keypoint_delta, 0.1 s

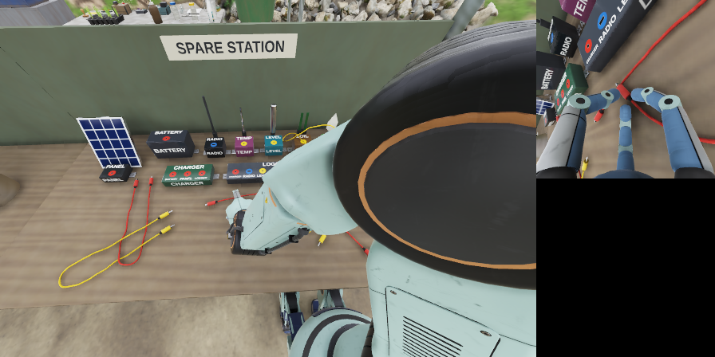R -101 555 292, -25 69 68, 24 73 -64, 20, tips 0 -18 147, 15 9 147, -16 9 147. Base. Head -3 54. Camera 581, 0 81 58, 100 0 0

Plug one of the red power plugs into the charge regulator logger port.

R499508502499497503501503497t500500500i500500500m500500500 B500500500 E500499
